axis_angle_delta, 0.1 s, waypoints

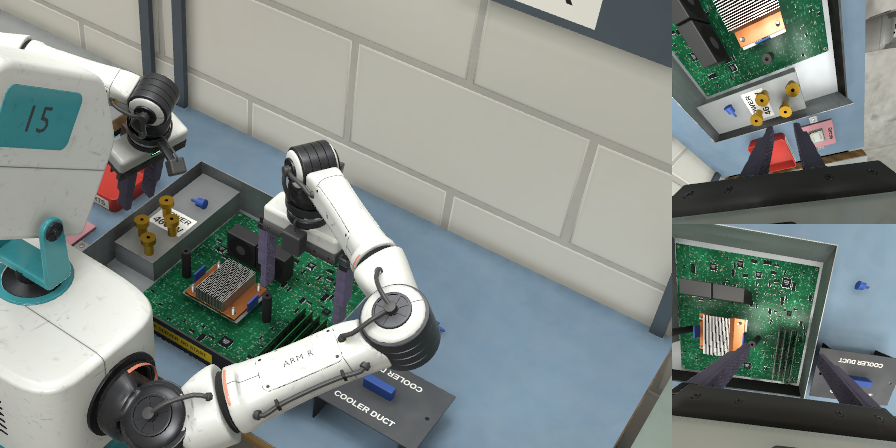R 424 -177 96, 0 0 -100, 3 -100 0, 124. L 426 172 109, 10 31 -95, -98 18 -5, 36. Base. Camera -529 -819 1265, 64 40 -66, 58 -81 7

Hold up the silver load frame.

right position: -0.1 4.4 -0.1; rotation: 0.94 -0.34 -0.04 0.3
left position: -0.3 0.7 0.0; rotation: -0.13 0.33 -0.93 20.6
